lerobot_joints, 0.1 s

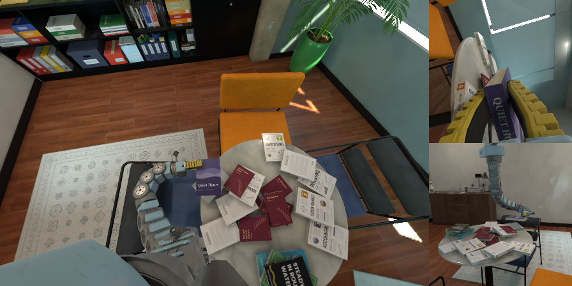R joints -60 0 -20 16 54 37 19, 344 216 846, 82 -57 2, -2 1 100, 20. Torso joints 287. Base. Camera 260 40 1611, 26 26 -93, 70 -71 0
{"j1.pos": -60.1, "j2.pos": 0.3, "j3.pos": -19.8, "j4.pos": 16.2, "j5.pos": 53.7, "j6.pos": 36.9, "j7.pos": 19.4, "grip.pos": 22, "t1.pos": 286.9, "forward.pos": 0.0, "left.pos": 0.0, "turn_left.pos": 0.0}

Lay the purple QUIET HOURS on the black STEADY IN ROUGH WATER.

{"j1.pos": -61.6, "j2.pos": -0.1, "j3.pos": -20.4, "j4.pos": 17.5, "j5.pos": 49.9, "j6.pos": 36.7, "j7.pos": 15.1, "grip.pos": 6, "t1.pos": 287.0, "forward.pos": 0.0, "left.pos": -0.1, "turn_left.pos": 0.0}
